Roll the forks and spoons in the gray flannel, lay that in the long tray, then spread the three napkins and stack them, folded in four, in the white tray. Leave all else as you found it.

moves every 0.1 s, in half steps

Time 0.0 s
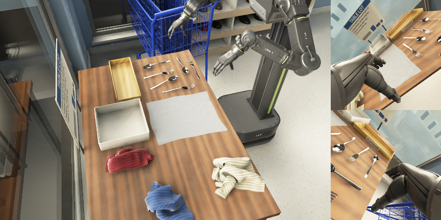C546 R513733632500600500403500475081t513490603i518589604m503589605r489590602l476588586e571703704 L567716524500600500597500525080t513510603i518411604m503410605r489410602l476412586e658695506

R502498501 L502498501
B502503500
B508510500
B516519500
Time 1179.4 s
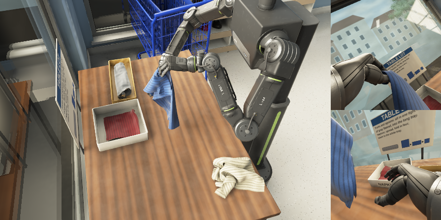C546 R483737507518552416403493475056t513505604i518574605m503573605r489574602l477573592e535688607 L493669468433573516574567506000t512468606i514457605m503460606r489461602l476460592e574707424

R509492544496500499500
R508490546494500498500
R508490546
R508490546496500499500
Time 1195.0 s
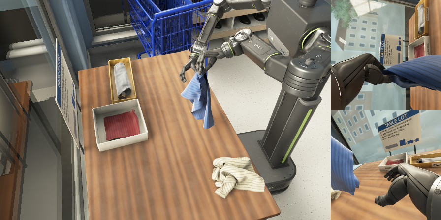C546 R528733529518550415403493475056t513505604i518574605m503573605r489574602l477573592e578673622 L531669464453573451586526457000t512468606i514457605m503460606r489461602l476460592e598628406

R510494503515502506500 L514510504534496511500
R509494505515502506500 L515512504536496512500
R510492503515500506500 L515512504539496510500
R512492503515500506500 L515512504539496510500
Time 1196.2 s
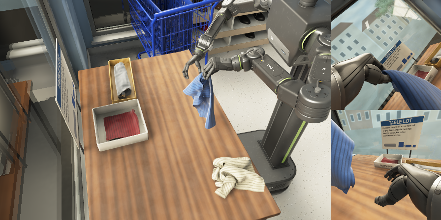C546 R532731532511571431404490475056t513505604i518574605m503573605r489574602l477573592e591683626 L537675468440580499580560491000t512468606i514457605m503460606r489461602l476460592e609644396

R509494505515500504500 L515514506535496509500
R508494502515502504500 L515516506532498511500
R510496501515502506500 L512518508525500509500
R508496500517502507500 L512520509517500507500
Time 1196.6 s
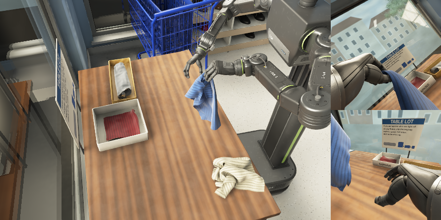C546 R533731532508578437404490475056t513505604i518574605m503573605r489574602l477573592e592683626 L539678469436576512577564503000t512468606i514457605m503460606r489461602l476460592e612650394

R508496500517502505500 L510522511511500505500
R506496500519502505500 L510524511507500506500
R509498498519502505500 L506524510505500505500e493514504
R509498498517502505500e501514490 L502526507503502503500
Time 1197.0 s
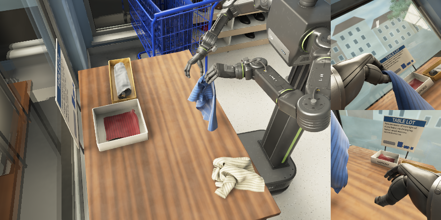C546 R533731532505584446404490475056t513505604i518574605m503573605r489574602l477573592e593684626 L540682471434573515575566505000t512468606i514457605m503461606r489461602l476460592e612654395

R509500498517500505500 L489528503503502503500
R507500498515500504500 L478530498
R505500495515498504500 L469530494
R505500495514498504500 L463530492
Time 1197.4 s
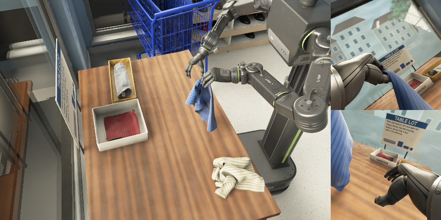C546 R534731532503589454404490474056t513505604i518574605m503573605r489574602l477573592e592686624 L536687471433573516574567506000t512468606i514457605m503461606r489461602l476460592e611657396

R505502495514498502500 L461532490
R507502496514498502500 L461532492
R507502496514498502500 L461532492
R505502495514498504500 L461532490
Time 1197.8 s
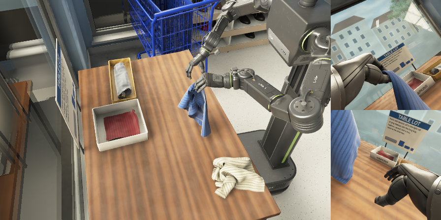C546 R535732532503592461404491472056t513505604i518574605m503573605r489574602l477573592e591687623 L529693469433573516574567506000t512468606i514457605m503461606r489461602l476460592e609659397

R504504493512498503500 L463536490e482508512
R503508490510498503500 L463540490
R503510490508498500500 L465546493
R501510490508498500500 L465548493
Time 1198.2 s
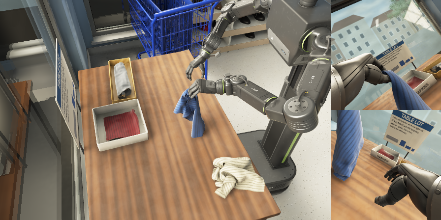C546 R535733530502594467405492471056t513505604i518574605m503573605r489574602l477573592e590689620 L522700468433573516574567506000t512468606i514457605m503461606r489461602l476460592e606661399

R499510489508498502500 L467548493
R499510487506498502500 L467548493
R499510487506498502500 L467548493
R499510487506498502500 L465548491
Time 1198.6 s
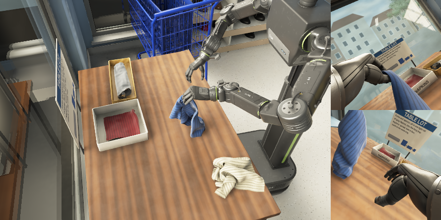C546 R534735529502596470405492469056t513505604i518574605m503573605r489574602l477573592e588691618 L516708467433573516574567505000t512468606i514457605m503461606r489461602l476460592e603666402

R499510487506498502500 L465548493e480522521
R499510487506498502500 L465548491e477520523
R499510487506498500500 L467548493
R499512487506498500500 L467548493
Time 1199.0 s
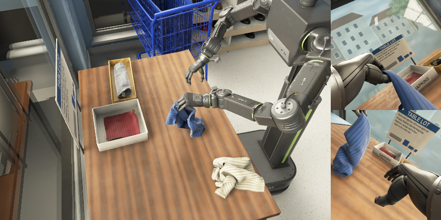C546 R534737526502596474406493468056t513505604i518574605m503573605r489574602l477573592e587693615 L510717465433573516574567505000t512468606i514457605m503461606r489461602l476460592e600670406

R501512490508498500500 L467548493
R501510490508498502500 L467548493
R501510488506496502500 L465548491
R499510487506496502500 L467548493e481526532
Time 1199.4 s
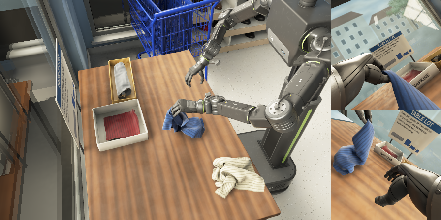C546 R534739525502597478406494466056t513505604i518574605m503573605r489574602l477573592e586695612 L503725464433573516574567505000t512468606i514457605m503461606r489461602l476460592e598675410

R499512489506498502500 L467548493e478524536
R499510489506498502500 L465548493
R499510489506498502500 L467548493
R499510487506498502500 L467548491
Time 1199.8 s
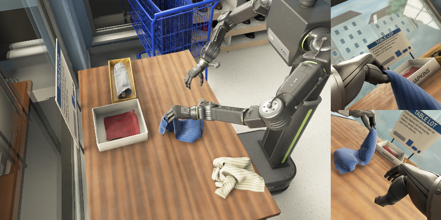C546 R533742523502598481407495465056t513505604i518574605m503573605r489574602l477573592e585696610 L497734463433573516574567505000t512468606i514457605m503461606r489461602l476460592e595679416

R499510487506498502500 L467548491
R499510487508498502500 L465550491
R499512487508498502500 L465548493
R501512488506498500500 L465548493
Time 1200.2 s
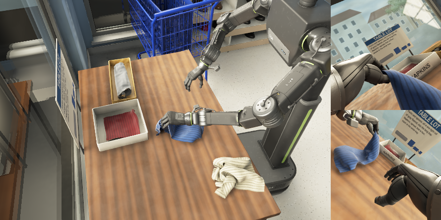C546 R532743521501599485407495463056t513505604i518574605m503573605r489574602l477573592e583697607 L492741462433573516574567505000t512468606i514457605m503461606r489461602l476460592e592684423

R501512490506498500500 L467546493
R499510489506498502500 L469546494
R499508489506498502500 L472538495
L481528495
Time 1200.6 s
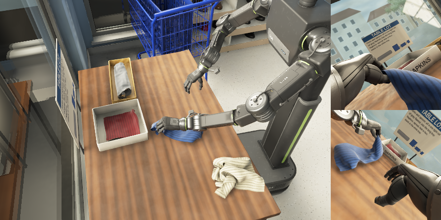C546 R532746519501599489408497462056t513505604i518574605m503573605r489574602l477573592e582699604 L485750461433573516574567505000t512468606i514457605m503461606r489461602l476460592e589689434

R501502496 L490514497
hold
hold
hold
hold
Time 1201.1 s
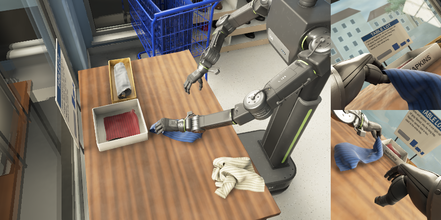C546 R532746519501599489408497462056t513505604i518574605m503573605r489574602l477573592e582699603 L484751460433573516574567506000t512468606i514457605m503461606r489461602l476460592e588690438

hold
B504502500
B513509500
B525518500
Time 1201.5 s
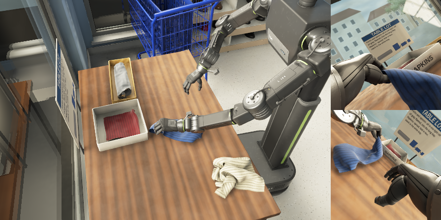C546 R530745517501599488408496462056t513505604i518574605m503573605r489574602l477573592e580699601 L482750459433573516574567505000t512468606i514457605m503461606r489461602l476460592e586690436

B533523500
B533522500
B523516500
hold
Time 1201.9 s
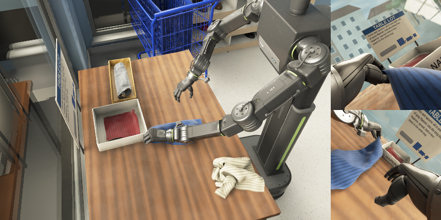C546 R518747505502599490408498462056t513505604i518574605m503574605r489574602l477573592e570699591 L470753446434573516575566506000t512468606i514457605m503461606r489461602l476460592e576690426

hold
hold
hold
hold
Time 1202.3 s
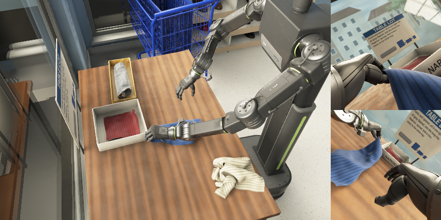C546 R521745507501599489408496462056t513505604i518574605m503573605r489574602l477573592e570699591 L473751448433573516574567505000t512468606i514457605m503461606r489461602l476460592e576690425

hold
hold
hold
hold
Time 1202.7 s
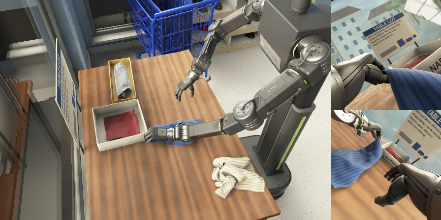C546 R520746506501599489408497462056t513505604i518574605m503573605r489574602l477573592e570699591 L472751448433573516574567506000t512468606i514457605m503461606r489461602l476460592e576690425

R504498501
hold
hold
hold
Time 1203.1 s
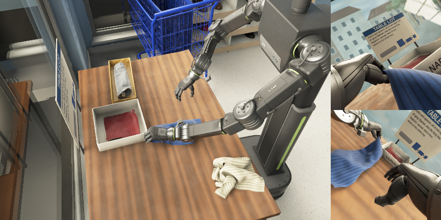C546 R520746506501599489408497462056t513505604i518574605m503573605r489574602l477573592e570699591 L472751448433573516574567505000t512468606i514457605m503461606r489461602l476460592e576690426

hold
B501502500
B508509500
B518520500
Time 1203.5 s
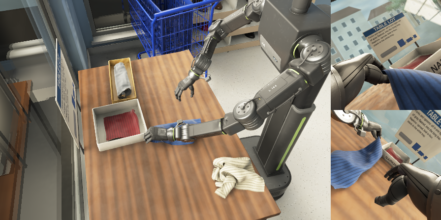C546 R519745505501599488408496462056t513505604i518574605m503573605r489574602l477573592e569699589 L471750446433573516574567505000t512468606i514457605m503461606r489461602l476460592e575690424

B528531500
B533538500
B533538500
B527531500
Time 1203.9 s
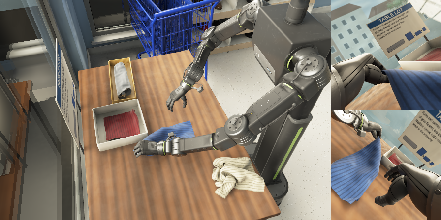C546 R508746486501599489408497462056t513505604i518574605m503573605r489574602l477573592e560699573 L460752427434573516574567506000t512468606i514457605m503461606r489461602l476460592e565690408

B517519500
hold
hold
hold
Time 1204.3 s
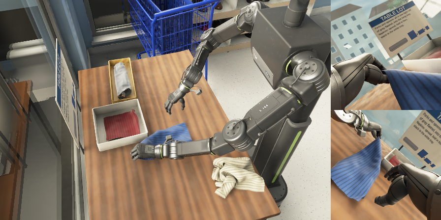C546 R507746484501599489408497462056t513505604i518574605m503573605r489574602l477573592e557699568 L459751425433573516574567505000t512468606i514457605m503461606r489461602l476460592e562690402

hold
hold
hold
hold
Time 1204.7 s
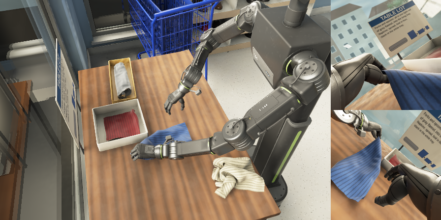C546 R506746483501599489408497462056t513505604i518574605m503573605r489574602l477573592e557699568 L458752424433573516574567506000t512468606i514457605m503461606r489461602l476460592e562690403

hold
hold
hold
hold
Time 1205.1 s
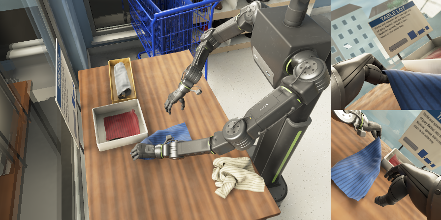C546 R507746484501599489408497462056t513505604i518574605m503573605r489574602l477573592e557699568 L459751425433573516574567505000t512468606i514457605m503461606r489461602l476460592e562690402

hold
hold
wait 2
Lt502477491i502513495m501506497l500499500
Lt501489495i503504498m500496499r499492501l498493501
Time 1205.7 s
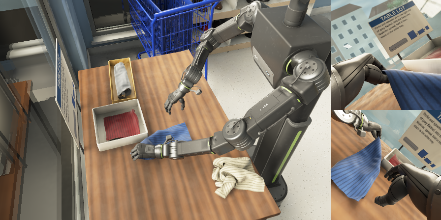C546 R507746483501599489408497462056t513505604i518574605m503573605r489574602l477573592e557699568 L459751425433573516574567506000t512468606i514457605m503460606r489461602l476460592e562690402

Lt500509499i503488501m500482500r499481501l498480502
Lt500519499i502477500m500477501r500475500l500476500
Lt499523499i501477499m500478500r501483499
Lt500514499i501486499
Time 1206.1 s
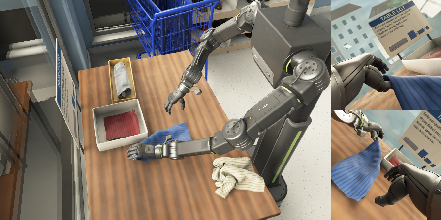C546 R507746483501599489408497462056t513505604i518574605m503573605r489574602l477573592e557699568 L459751425433573516574567505037t512486605i517436605m503437606r489437602l476436593e562690402

Lr501495499l501494499
hold
Lr500497500
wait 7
L504494499
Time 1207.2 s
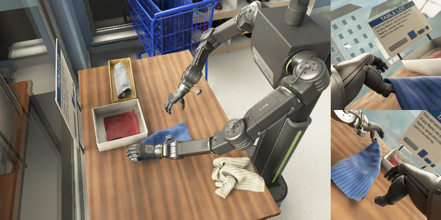C546 R507746483501599489408497462056t513505604i518574605m503573605r489574602l477573592e557699568 L459751425433573516574567506042t513488604i518433605m503433605r489433602l476432592e562690402

L507490498
L510484494
L514478493
L519470491
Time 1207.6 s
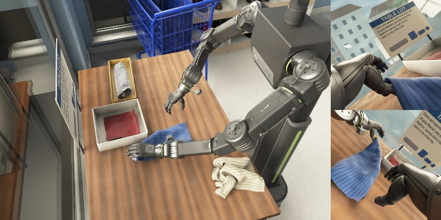C546 R506746483501599489408497462056t513505604i518574605m503573605r489574602l477573592e557699568 L460750424433573516574567505042t513488604i518433605m503433605r489433602l476432592e563689399

L521466491
L522464489
L522464489
L520466489
